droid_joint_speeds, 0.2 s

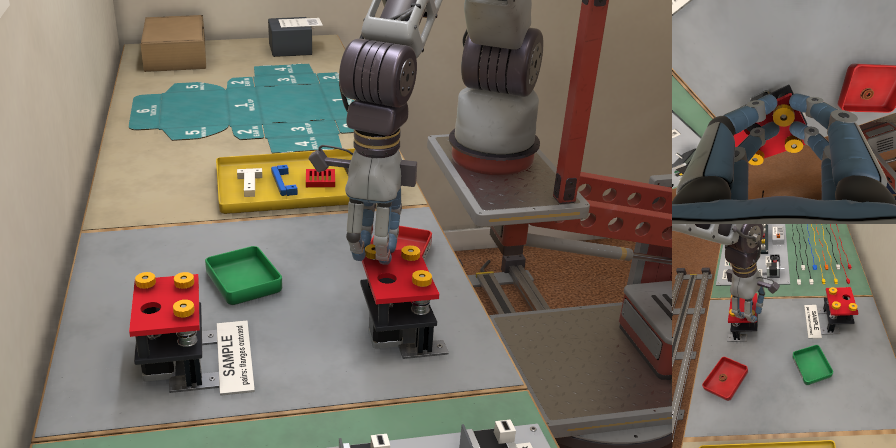R joints -54 30 98 0 52 168, 637 456 919, 0 0 -100, -41 -91 1, 13, tips 18 -15 146, 18 14 147, -18 14 146, -18 -14 146. Torso joints 342. Camera 839 1392 1502, -14 -86 -50, -99 16 0

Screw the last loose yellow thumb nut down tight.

[0.00, 0.00, 0.00, -0.01, 0.00, -0.77, 0.89, 0.000, 0.000, 0.000, 0.000, 0.000, 0.000, 0.000, 0.000, 0.000, 0.000, 0.000, 0.000, 0.000]
